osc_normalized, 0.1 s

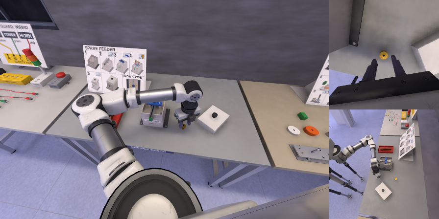R 575 -197 53, 0 0 -100, 20 -98 0, 40. Base. Camera 246 -17 582, 64 -14 -75, -22 -98 0

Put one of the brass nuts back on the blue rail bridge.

[0.016, 0.002, -0.040, -0.006, 0.003, 0.001, 0.28, 0.000, 0.000, 0.000]
